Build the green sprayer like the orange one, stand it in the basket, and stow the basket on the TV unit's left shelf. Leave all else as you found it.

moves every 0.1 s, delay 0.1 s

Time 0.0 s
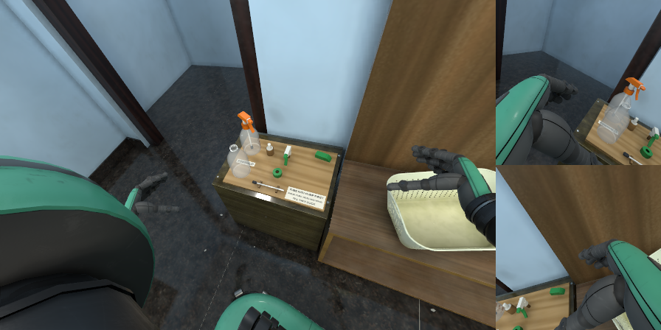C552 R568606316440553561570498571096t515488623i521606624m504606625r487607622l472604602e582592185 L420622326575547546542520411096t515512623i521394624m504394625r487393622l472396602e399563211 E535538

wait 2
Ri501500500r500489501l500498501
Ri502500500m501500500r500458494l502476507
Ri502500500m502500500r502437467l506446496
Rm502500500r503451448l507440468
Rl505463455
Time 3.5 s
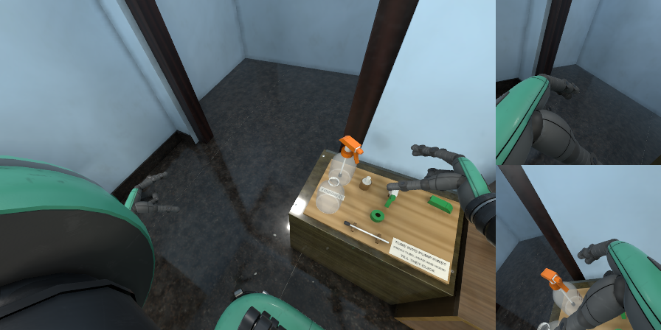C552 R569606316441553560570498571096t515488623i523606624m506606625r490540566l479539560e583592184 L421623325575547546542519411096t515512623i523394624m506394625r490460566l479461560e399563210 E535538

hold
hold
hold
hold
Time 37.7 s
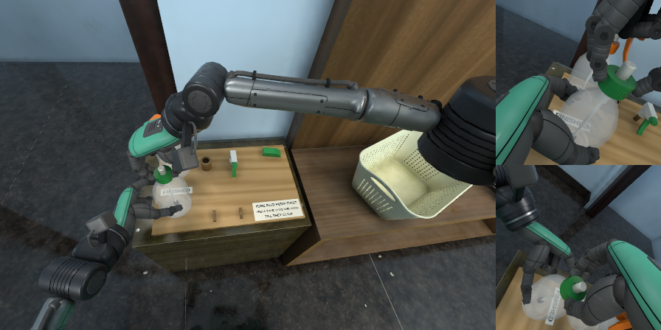C555 R465594308500600500401500514028t514525624i524567625m507568625r490543556l478542551e571536291 L463616307569552550559499420070t516494625i524409625m507410625r490457555l478458551e431594179 E490525

R500500500500543500500
R500500500500546500500
R500500500500549500500e477507503
R500500500500551500500
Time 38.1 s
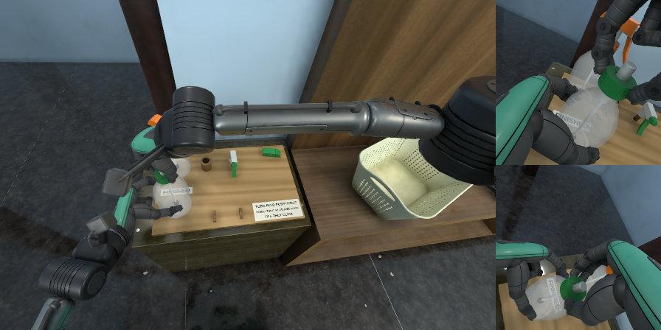C555 R465594308499600499430500572028t514525624i524567625m507568625r490543556l478542551e566538291 L463616307569552550559499420070t516494625i524410625m507410625r490457555l478458551e432594179 E490525

R500500500500550500500e461507501
R500500500500549500500
R500500500500543500500t504521494
R499500499500526499500
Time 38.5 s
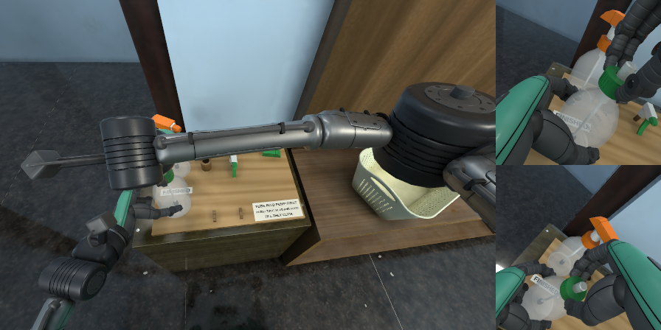C555 R465595309499600500496500600028t514525624i524567625m507568625r490543556l478542551e550542291 L463616307569552550559499420070t515494625i524410625m507410625r490457555l478458551e432594179 E490525

hold
hold
Rt503520494
Rt501510498i499496499m500495498
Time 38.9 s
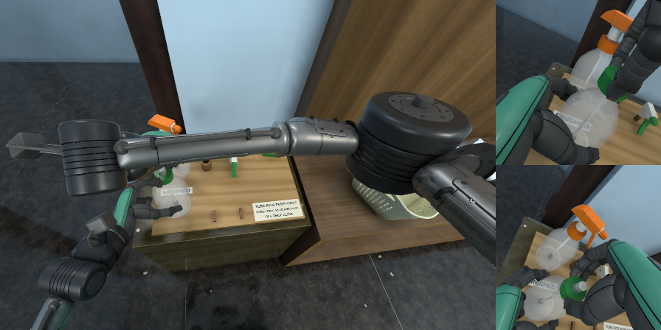C555 R465595308500600500511500599028t515524624i524567625m507568625r490543556l478542551e547543290 L463616307569552550559499420070t515494625i524410625m507410625r490457555l478458551e431594179 E490525

R500500500500497500500t500499500i500501500m500500501e503496501 Lt501480498i498511500
R500500500500488500500m500501500e512494503
R501500500500476500500t500499500i500501500m500502500
R501500500500463500500t499499500i500502500
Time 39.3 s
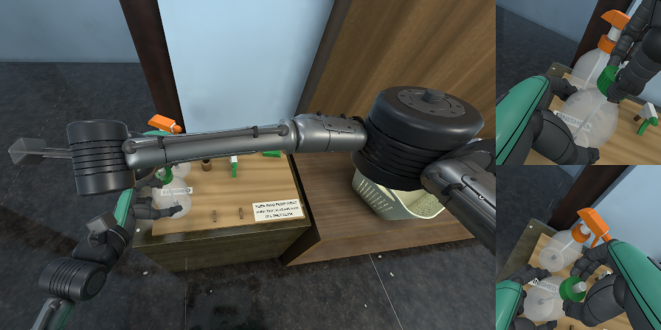C555 R465595308500600500498500600032t516522625i524569625m507569626r490543556l478542551e549541291 L463616307569552550559499420070t515495624i523410625m507410625r490457555l478458551e432593179 E490525

R501500500500453500500t499497500i500503500m500503500e540490501
R501500499500449500500t500496500i500505500m500505500r500499502l500499501
R501499499500449501500t500498500m500504500r500498506l501498505
R500499499500451501500r500499504l500498504e525490498
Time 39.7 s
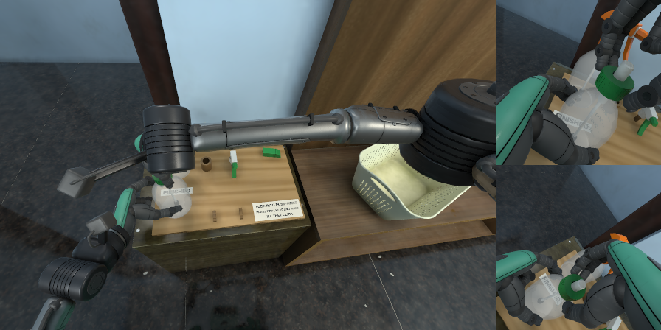C555 R465595308500600500428500570040t515519625i524574625m507574625r490542558l478541552e568538291 L463616307569552550559499420070t515495624i523410625m506410625r490457555l478458551e432594179 E490525

R500500500500454500500r500497504l501498504e513484500
R500499501500457501500r500498504l501499504
R500498501499459501500
R500499501499459501500l500500503 L500500500
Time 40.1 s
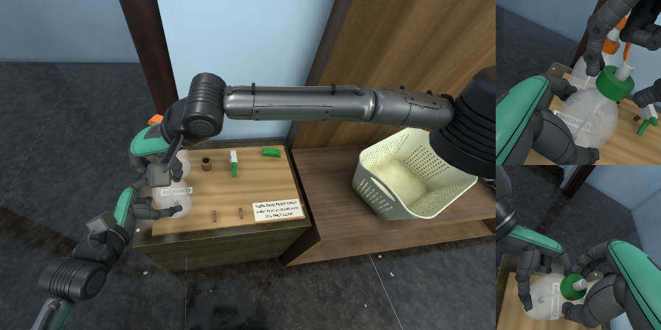C555 R465595308500600500401500512041t515519625i524574625m507575626r490539564l479539558e571534291 L463616307569552550559499420070t515495624i523410625m506410625r490457555l478458551e432594179 E490525

R500500500500457501500r500500502
R500500500500454501500r500501501
R500499500500451500500r500501501
R499499500500449500500e453503501
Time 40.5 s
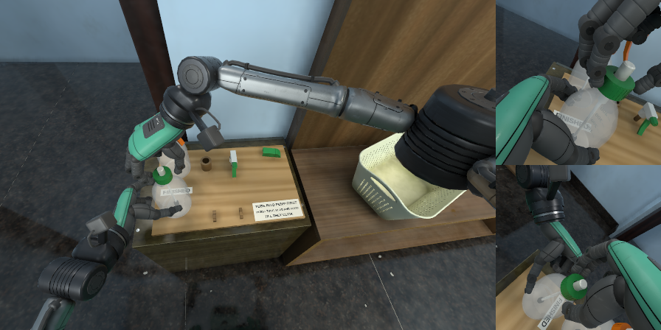C555 R465595309499600499415499447041t515519625i524574625m507575626r490540565l479539560e560541291 L463616307569552550559499420070t516495624i523410625m507410625r490457555l478458551e432594178 E490525

R499500500500448500500
R500500500501448500500
R500499499501450500500e441487489
R500499500501453499500
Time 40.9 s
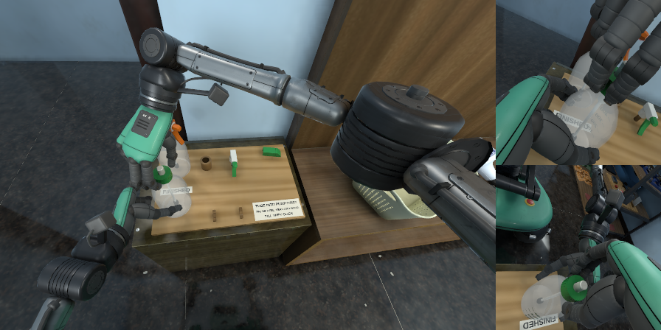C555 R465594308498600499475498403041t515519625i524574625m507575626r490540566l479539560e536539289 L463616307569552550559499420070t516495624i523410625m507410625r490457555l478458551e432593178 E490525

R500498501501468499500
hold
hold
Lt500479499i500510501
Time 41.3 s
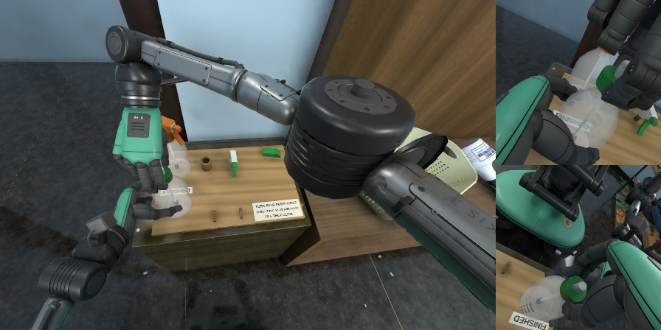C555 R465594308499600499503499400041t515519625i524574625m507575626r490540566l479539560e526537285 L463616307569552550559499420070t516495624i523410625m507410625r490457555l478458551e431593178 E490525

R500500500t500502500i500499500m500498500
Rt500506500i500496500m500494500
hold
Rt500505500i500496500m500494500
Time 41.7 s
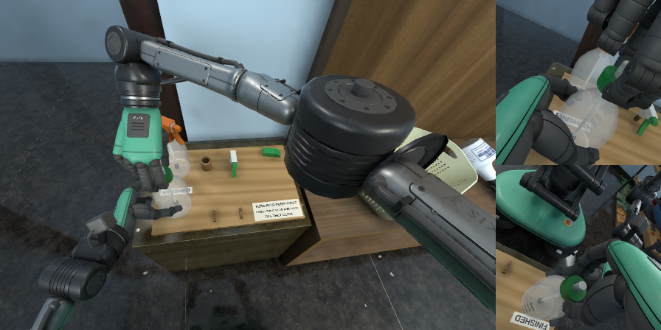C555 R465594308499600499503499400033t515523625i524571625m507570626r490540566l479539560e526537285 L463616307569552550559499420070t515495624i524410626m507410625r490457555l478458551e432593178 E490525

R500500500t500499500i500496500m500499500
Ri500496500
R500500500500502500500t500504499i500499500m500497499
R500500500500515500500t501513497i499497499m499494498r500500499l500501499
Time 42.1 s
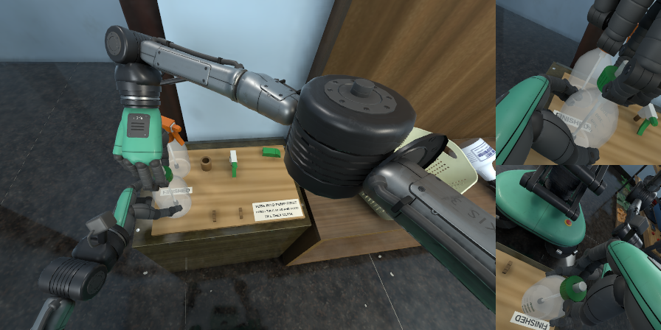C555 R465594308499600499502499400032t515522625i524569625m507570626r490540566l479539560e526537285 L463616307569552550559499420070t515495624i524410626m507410625r490457555l478458551e432594179 E490525

R500500500500531500500t502518496i499494498m499491497r500500497l501500497e539504514
R501500500500542500500t502518495i499493498m499490496l501501497
R501500500500548500500t502519495i499492498m500489496r500500497
R500500500500550501500t502521494i499491498m500488496r500500497l501500498e558503507
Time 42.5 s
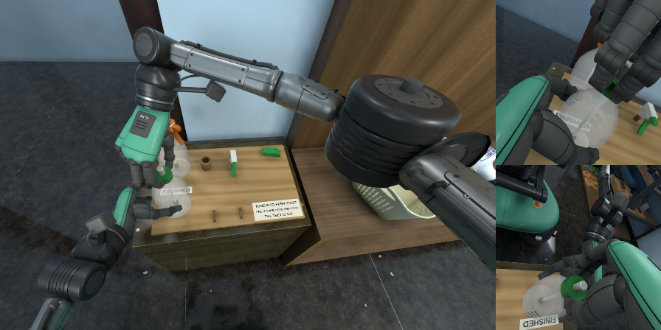C555 R465594308500600500448500415028t515525624i524568625m506569625r490540563l479540557e546539291 L463616307569552550559499420070t515494624i524410626m507410625r490457555l478458551e431593178 E490525

R500500500500550501500l500500498
R500500500500551501500r500500497l500500498e548492501
R500500500500550501500l500500498
R500500500500546501500r500501497l500501498
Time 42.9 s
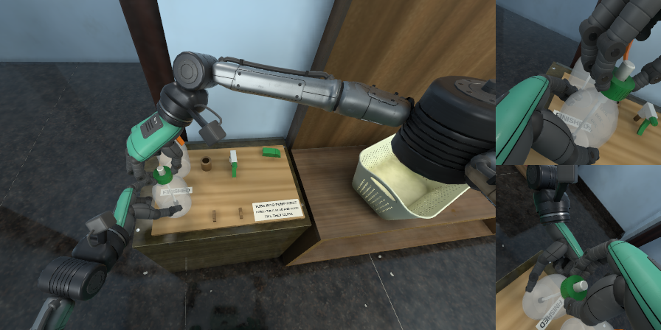C555 R465594309500600500404500473028t515525624i524568625m506569625r490540559l479540554e566536292 L463616307569552550559499420070t516494624i524410626m507410625r490457555l478458551e431593179 E490525

R500500499499541501500e517476499
R500500499499538500500e510485499
R500500500500538500500r499501499l500501498e505503499
R500500500500540500500
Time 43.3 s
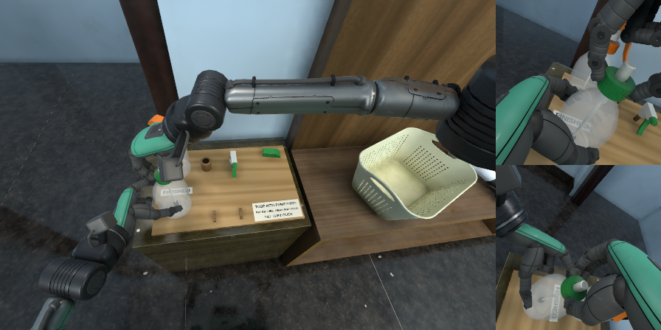C555 R465595308499600499405500531028t515525624i524568625m506569625r490541557l479541552e571531291 L463616307569552550559499420070t515494624i524410626m507410625r490457555l478458551e431594179 E490525

R500500501500543500500
R499500501500547500500r500501499
R499499501500550500500
R500499501500551500500e463507502
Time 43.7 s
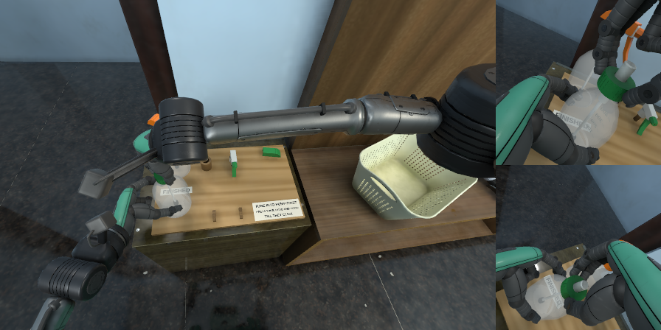C555 R465595308499600499445500584028t515525624i524568625m506569625r490542556l478541551e564535292 L463616307569552550559499420070t515494624i524410626m507410625r490457555l478458551e431593179 E490525

R500499501500550500500
R499499500500548499500e456508497
R500500500500535499500
R500499499500517499500
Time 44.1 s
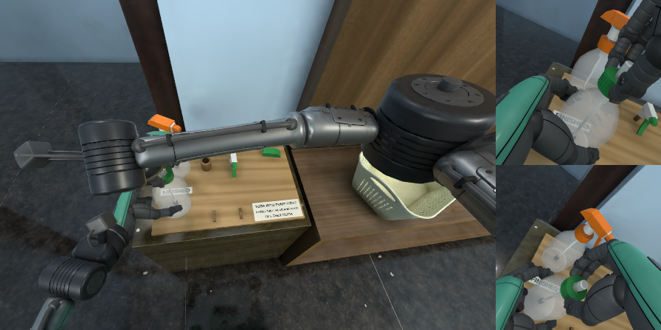C555 R465595309499600500507500600028t515525624i524568625m506569625r490542556l478541551e549539291 L463616307569552550559499420070t515494624i524410626m507410625r490457555l478458551e432594179 E490525

Rt502518496i498493498m500490497r500501500
R500499500t502514497i499494499m500491498
Rm500491497
hold
Rt501511498i499496499m500494498
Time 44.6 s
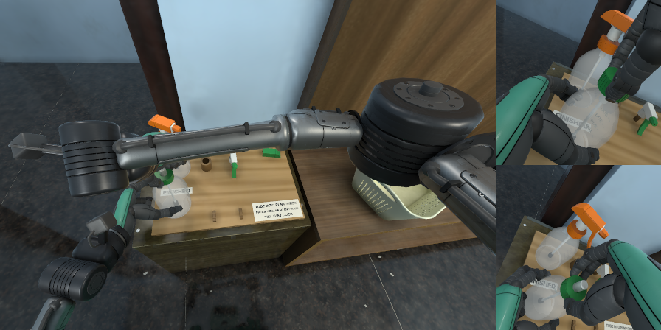C555 R465595308499600500512501599029t515525624i524568625m507569626r490543556l478541551e547539291 L463616307569552550559499420070t515495624i524410626m507410625r490457555l478458551e431594179 E490525

R500500500500499500500t500503500i499499500m500498500
R500500500500496500500t500499500i500501500m500501500
R500500500500487500500i500502500m500502500
R501500500500475500500t500499500i500502500m500502500e522492504
R501500500500462500500t499498500i500503500m500503500
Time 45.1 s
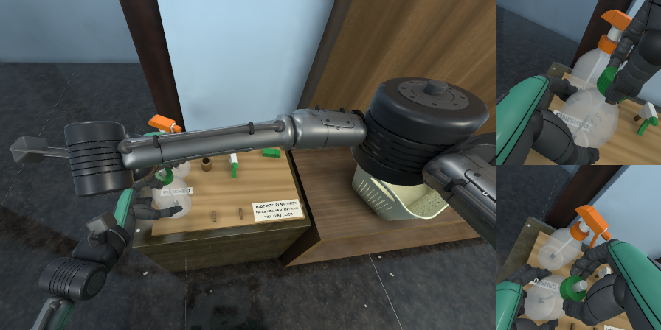C555 R465595308499600499498501600033t515522625i524570625m507571626r490543556l478541551e552538292 L463616307569552550559499420070t515494624i524410626m507410625r490457555l478458551e432594179 E490525

R501500500500452500500t499495500i500505500m500505500r500499502l500499501
R501499500501448500500t500496500r500498503l500499503e540490498
R501499499500449501500t500498500i500502500m500502500r500497504l500499503
R500500499500452501500r500499506l501499505e522486498
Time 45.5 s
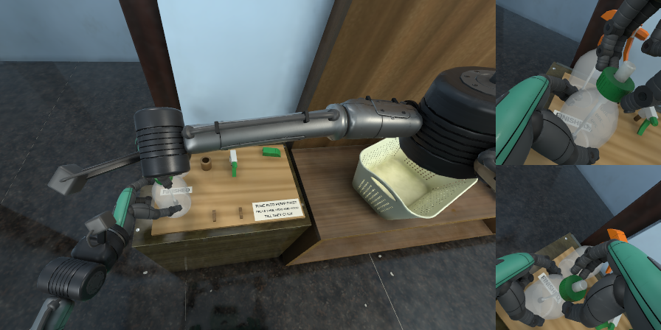C555 R465595308500600500434500575042t515518625i524575625m507576626r490541559l478540553e567534292 L463616307569552550559499420070t515494624i524410626m507410625r490457555l478458551e431593179 E490525

R501501500500456501500 Lt502480499
R500499501500459501500m500499499r500500504l500500503
R500498501500460501500l500500502
R499499500500461501500r500500502l500500502
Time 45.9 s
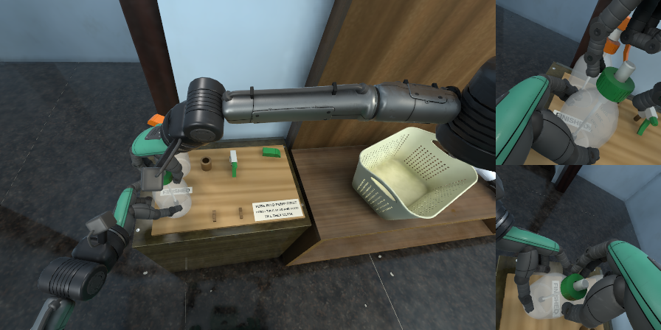C555 R465595308500600500402500520042t515518625i524575625m507575625r490540564l478540557e570532291 L463616307569552550559499420070t516495624i524410626m507410625r490457555l478458551e431593178 E490525

R500500500499459500500e485514501
R500500500500456500500r500500501
R500499500500453501500
R500500499500450500500e456509500
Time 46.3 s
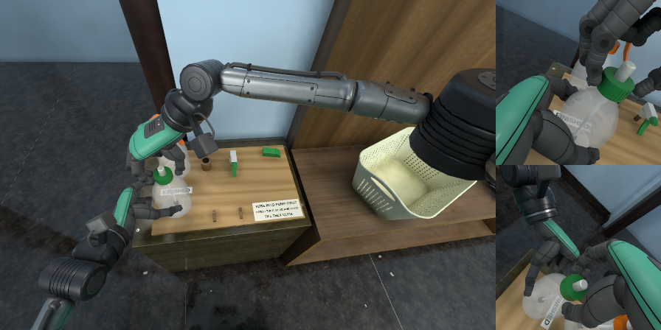C555 R465595309499600500409499459041t515518625i524575625m507575625r490540566l478540559e561539292 L463616307569552550559499420070t516495624i524410626m507410625r490457555l478458551e432594178 E490525

R500500500500448500500
R499499500501447500500
R500500500501449500500e439493489
R500499500501451499500
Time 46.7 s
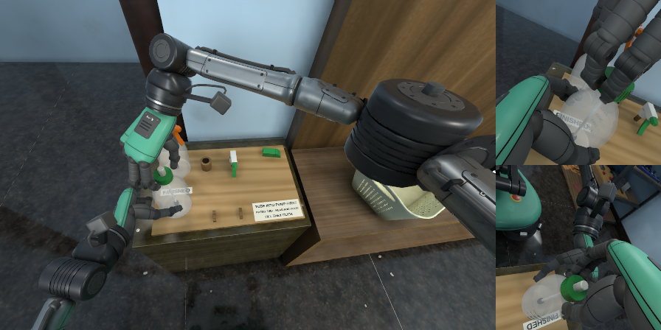C555 R465595308498600499463498407041t515518625i524575625m507575625r490540566l478540559e537538289 L463616307569552550559499420070t516495624i524410626m507410625r490457555l478458551e432594178 E490525

R500499500501465499500
R500499500501484499500
hold
hold
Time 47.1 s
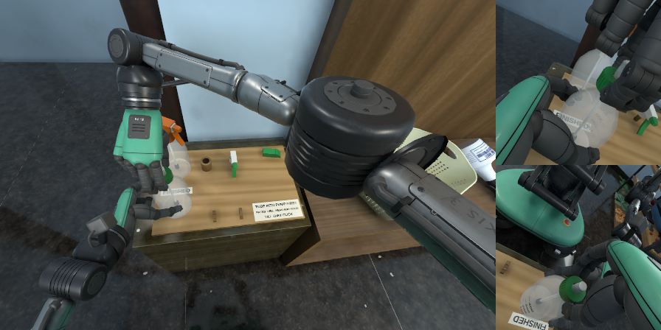C555 R465595308499600498504499400041t515518625i524575625m507575625r490540566l478540559e525537285 L463616307569552550559499420070t516495624i524410626m507410625r490457555l478458551e432594179 E490525

Rt500502500i500499500
Rt500506500i500495500m500495500
R500500500t500506500i500495500
Rt500506500i500495500m500495500
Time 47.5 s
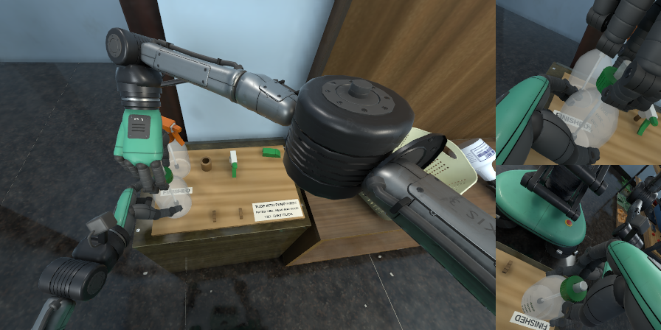C555 R465595308499600499503499400035t515522625i524572626m507572625r490540566l478540559e525537285 L463616307569552550559499420070t516495624i524410626m507410625r490457555l478458551e432594179 E490525

R500500500500501500500t500501500i500494500m500495500
Ri500494500m499500500
R500500500500504500500t501507498i499498499m499498499
R500500500500518500500t501516496i499496498m500495498r500500498l501500498
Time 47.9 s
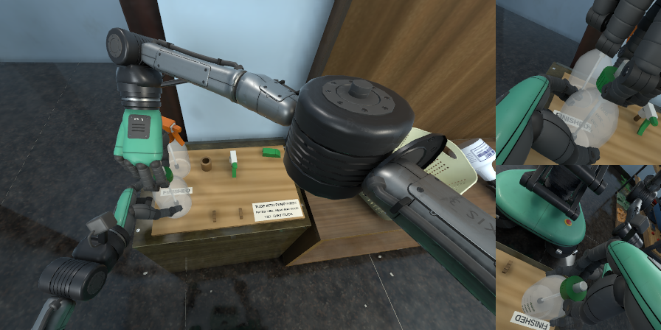C555 R465595309499600499502499400031t515522625i524567626m506569625r490540566l478540559e526537286 L463616307569552550559499420070t516495624i524410626m507410625r490457555l478458551e431594179 E490525

R501500500500533500500t502522494i499493497m500492497r500500497e542504515
R501500500500544500500t503522494i499490497m500490497r500500497l501500497
R500500500500549500500r500500497e559504512
R500500499500550501500i498490498r500500497l500500498 Lt500480498i498510500
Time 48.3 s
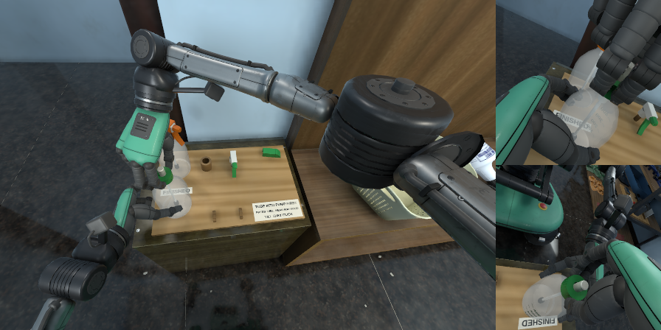C555 R465595309500600500452500412028t514526624i524568625m506569625r490540563l479540556e547539291 L463616307569552550559499420070t516495624i524410626m507410625r490457555l478458551e431594179 E490525

R501500499500550501500r500500497l500500498e554496503
R501500500500550501500
R500500500500548501500r500500497l500501498
R500500500499544501500e525478500
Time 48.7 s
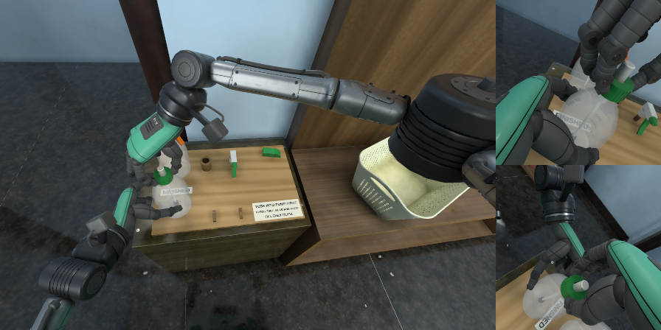C555 R465595309500600500406500467028t515526624i524568625m506569625r490540560l479540554e566535292 L463616307569552550559499420070t515495624i523410626m507410625r490457555l478458551e431594179 E490525

R500500500499540501500
R500500499500538500500i498489497r500501498l500501498e508486499
R500500499500539500500e504503499
R500500500500540500500
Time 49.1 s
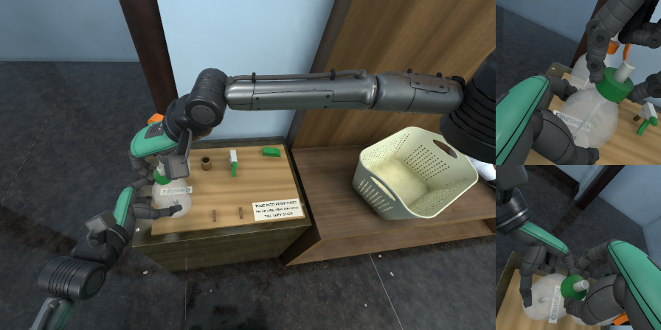C555 R465595308500600500403500525028t515526624i524568625m506569625r491541557l478541552e571530292 L463616307569552550559499419070t515495624i523410626m507410625r490457555l478458551e431594179 E490525

R500500501500544500500m499490496r499501499
R499499502500548500500
R499499501500550500500e470508502
R499499501500551500500m500490497r500502499
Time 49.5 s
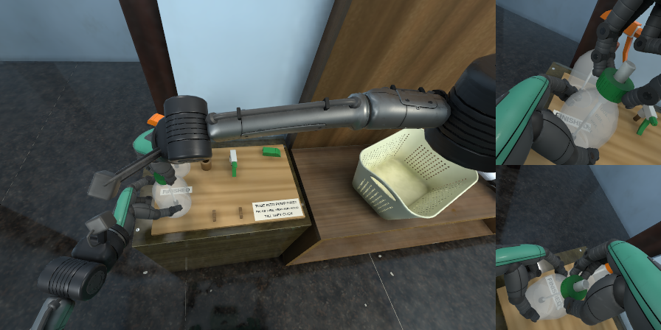C555 R465595308499600499440500580028t515526624i524568625m506569625r490542556l478542551e563533292 L463616307569552550559499420070t515495624i523410626m507411625r490457555l478458551e431593178 E490525

R500499501500550500500e458507500
R500500500500548499500
R500499500500533499500
R500499499500514499500
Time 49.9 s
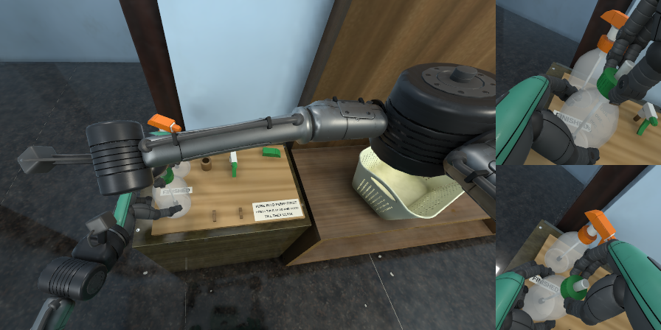C555 R465595308499600500506501600028t515526624i524568625m506569625r490543555l478542551e548537292 L463616307569552550559499420070t516495624i523410626m507411625r490457555l478458551e432593178 E490525

hold
R500499500
Rt502519495i499490498m500491497
Rt501509498i500496499m500496499
R500499500500499500500t500499500i500501500m500501500
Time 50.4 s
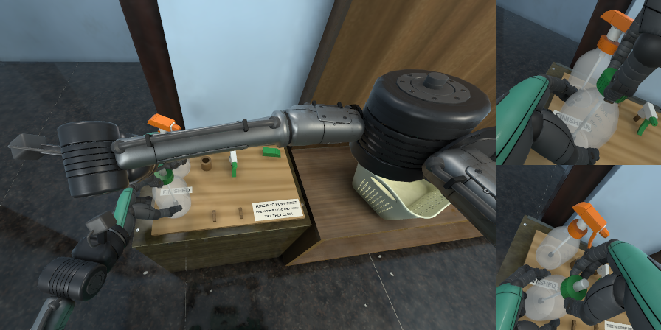C555 R465595308500600500511501599028t515525624i524568626m506569625r490543555l478542551e547537291 L463616307569552550559499420070t516495624i523410626m507411625r490457555l478458551e431593178 E490525

R500499500500491500500
R501499500500480500500t500499500i499502500m500502500e518493503
R501500500500467500500t500499500i500502500m500502500
R500500500500456500500t499497500i500504500m500504500e538490502
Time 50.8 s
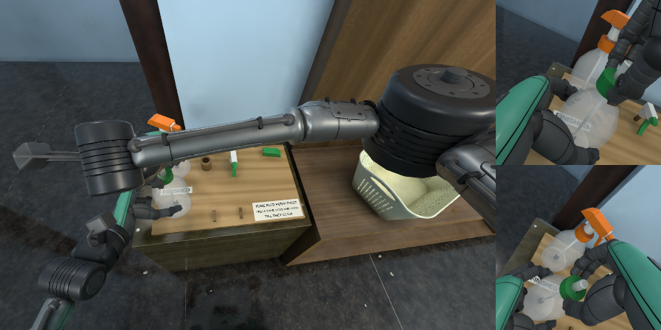C555 R465595308500600499483500599033t516523625i523571626m506571625r490543555l478542551e554535292 L463616307569552550559499420070t516495624i523410626m507411625r490457555l478458551e432593178 E490525

R501500500500449500500t499495500i500504500r500498504l500500503
R501500499500447501500r500499503l500499503e537491498
R501500499500451501500t500498500r500498506l501498506
R500500499500456501500l500499503e516486498
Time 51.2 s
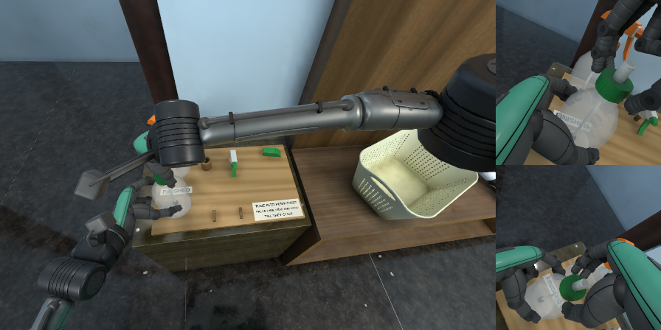C555 R465595308500600500421500561041t515518625i524575626m506574625r490542560l478540555e568531292 L463616306569552550559499420070t515495624i523410626m507411625r490457555l478458551e431593178 E490525

R500500500500459501500r500500502l500500503 Lt499479499i500509500
R500499501500461501500r500500502l500500502
R500499501499463501500r500500502
R499499500499461501500e492524500
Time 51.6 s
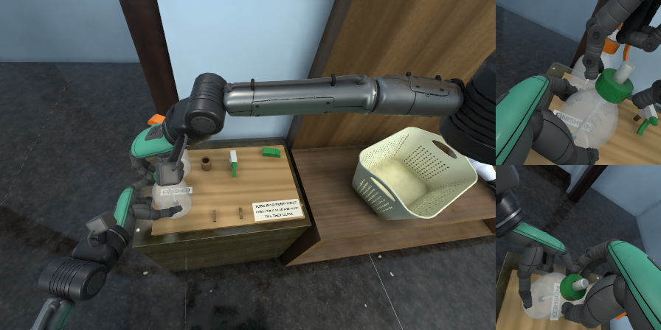C555 R465595308500600500400500507041t515518625i523575626m506574625r490541563l478540558e570530292 L463616307569552550559499420070t515495624i523410626m507411625r490457555l478458551e432593178 E490525

R500500500500457500500r500500502l501500501e483531499
R500500500500453500500
R500499500500450501500
R500500500500449501500r500499501l500499501
